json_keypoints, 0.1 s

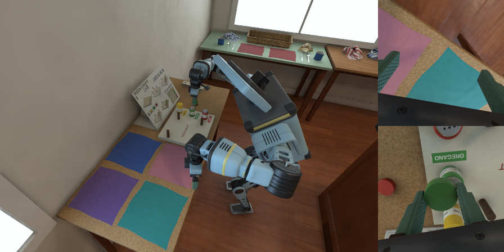R 443 -251 937, -2 0 -100, 23 97 -1, 42. L 484 353 973, 0 0 -100, 0 100 0, 110. Base. Camera 546 836 1749, -5 -72 -69, -100 4 3
{"right": {"points": [445.0, -250.4, 1057.4, 436.0, -280.8, 937.6, 450.0, -220.6, 937.2]}, "left": {"points": [483.5, 352.7, 1092.8, 483.5, 417.9, 972.8, 483.5, 287.9, 972.7]}, "base": [0.0, 0.0, 0.000]}

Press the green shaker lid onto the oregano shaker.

{"right": {"points": [460.1, -239.5, 1046.4, 453.3, -264.3, 926.4, 464.1, -213.7, 926.5]}, "left": {"points": [483.4, 352.7, 1092.7, 483.5, 417.8, 972.8, 483.4, 287.8, 972.7]}, "base": [-0.1, -0.1, 0.000]}
